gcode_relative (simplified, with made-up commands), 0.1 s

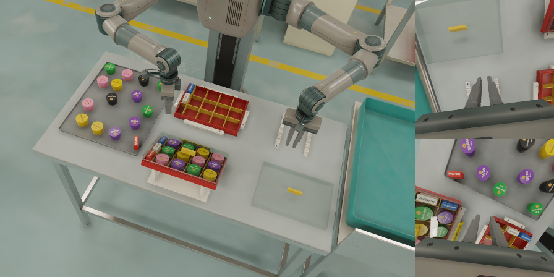R 628 -61 111, -1 0 -100, -95 -31 1, 28. L 596 447 102, 0 0 -100, 2 -100 0, 17. Base. Camera 1521 318 1277, -57 -13 -81, -33 94 8

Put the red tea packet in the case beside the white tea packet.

T1 G91 G1 X16.6 Y-6.9 Z-0.4 A0.1 B0.0 C-8.6 S28.3
